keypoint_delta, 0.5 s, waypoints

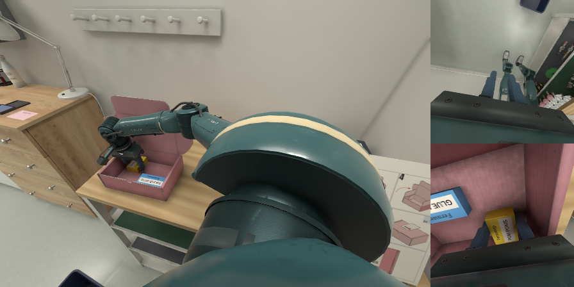R -332 521 496, 5 99 13, -97 1 23, 50. L -484 380 -168, 23 97 -8, 34 -1 94, 26. Base. Head -66 39. Camera 1402, 0 63 78, 100 0 0

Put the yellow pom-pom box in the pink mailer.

R500500500515500496486500503 L500500500 B500500500
